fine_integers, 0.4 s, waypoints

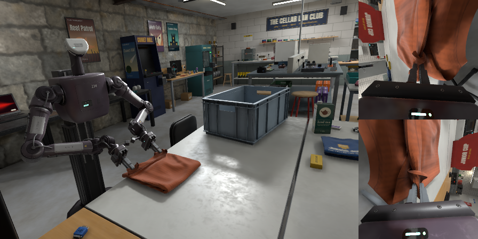R 522 -85 45, 84 -1 -54, 54 -1 84, 7. L 525 129 44, 84 -1 -55, -55 1 -84, 7. Base. Camera 1327 -702 589, -58 76 -30, 81 59 -8
52234,-8521,4518,16304,16048,8754,705,52466,12869,4405,-16088,16413,-8834,654,0,0,0

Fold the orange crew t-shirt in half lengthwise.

51572,-8606,3553,16301,15831,8797,559,51978,12781,3423,-15884,16339,-9035,403,2,-6,0
